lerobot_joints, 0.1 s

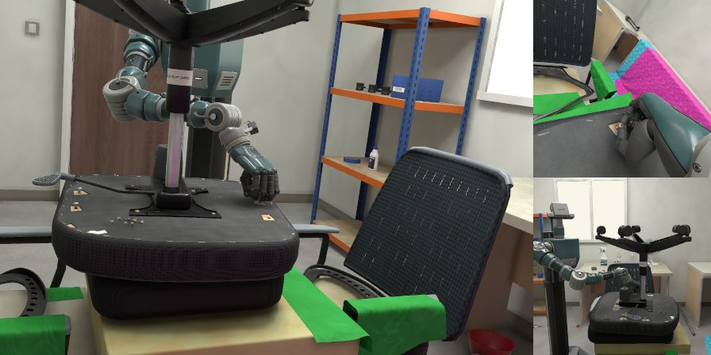R joints 58 -20 -87 68 51 -50 8, 376 408 818, 2 8 -100, 17 98 9, 0, tips 17 35 106, 19 54 108, 6 45 76, -10 41 68, -21 40 61. Torso joints 672. Camera 1526 889 1144, -91 -37 -21, -40 91 11
{"j1.pos": 58.3, "j2.pos": -19.5, "j3.pos": -86.7, "j4.pos": 67.9, "j5.pos": 51.2, "j6.pos": -49.6, "j7.pos": 8.0, "grip.pos": 0, "thumb_x.pos": 16.6, "thumb_y.pos": 35.3, "thumb_z.pos": 105.7, "index_x.pos": 19.3, "index_y.pos": 54.0, "index_z.pos": 108.1, "middle_x.pos": 6.1, "middle_y.pos": 45.0, "middle_z.pos": 76.4, "ring_x.pos": -10.1, "ring_y.pos": 41.0, "ring_z.pos": 67.7, "little_x.pos": -21.3, "little_y.pos": 39.9, "little_z.pos": 60.7, "t1.pos": 672.2}

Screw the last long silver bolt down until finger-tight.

{"j1.pos": 58.3, "j2.pos": -19.6, "j3.pos": -86.8, "j4.pos": 68.0, "j5.pos": 51.1, "j6.pos": -49.6, "j7.pos": 8.2, "grip.pos": 3, "thumb_x.pos": 19.0, "thumb_y.pos": 32.8, "thumb_z.pos": 105.8, "index_x.pos": 18.3, "index_y.pos": 58.1, "index_z.pos": 108.1, "middle_x.pos": 6.1, "middle_y.pos": 45.0, "middle_z.pos": 75.6, "ring_x.pos": -10.2, "ring_y.pos": 41.0, "ring_z.pos": 67.9, "little_x.pos": -20.7, "little_y.pos": 40.0, "little_z.pos": 59.9, "t1.pos": 672.2}
